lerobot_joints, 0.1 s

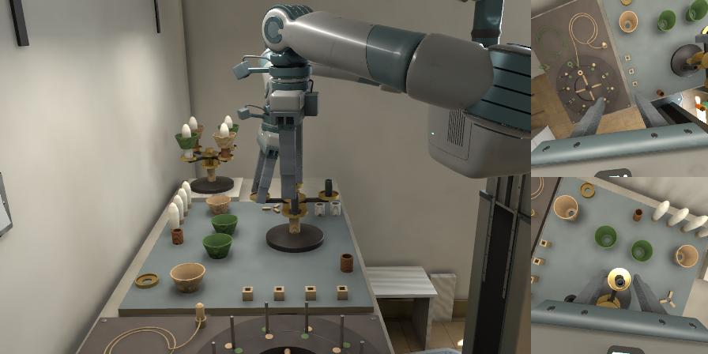R joints 102 23 -104 109 -98 77 -92, 606 -51 150, 26 0 -97, 0 -100 0, 65. L joints 105 49 -87 100 -78 102 -148, 595 300 294, 0 0 -100, -36 -93 0, 70. Torso joints 740. Base. Camera 760 1056 564, -15 -94 -31, -99 17 -3
{"right_j1.pos": 101.5, "right_j2.pos": 23.0, "right_j3.pos": -103.7, "right_j4.pos": 109.5, "right_j5.pos": -98.3, "right_j6.pos": 76.9, "right_j7.pos": -92.2, "right_grip.pos": 51, "left_j1.pos": 105.1, "left_j2.pos": 48.9, "left_j3.pos": -87.0, "left_j4.pos": 100.0, "left_j5.pos": -77.7, "left_j6.pos": 102.1, "left_j7.pos": -148.4, "left_grip.pos": 55, "t1.pos": 740.4, "forward.pos": 0.0, "left.pos": 0.0, "turn_left.pos": 0.0}

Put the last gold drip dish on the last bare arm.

{"right_j1.pos": 102.6, "right_j2.pos": 23.3, "right_j3.pos": -103.0, "right_j4.pos": 109.6, "right_j5.pos": -97.0, "right_j6.pos": 77.6, "right_j7.pos": -92.7, "right_grip.pos": 51, "left_j1.pos": 104.3, "left_j2.pos": 47.9, "left_j3.pos": -87.1, "left_j4.pos": 99.2, "left_j5.pos": -78.8, "left_j6.pos": 100.9, "left_j7.pos": -148.0, "left_grip.pos": 60, "t1.pos": 740.5, "forward.pos": 0.0, "left.pos": 0.0, "turn_left.pos": 0.0}
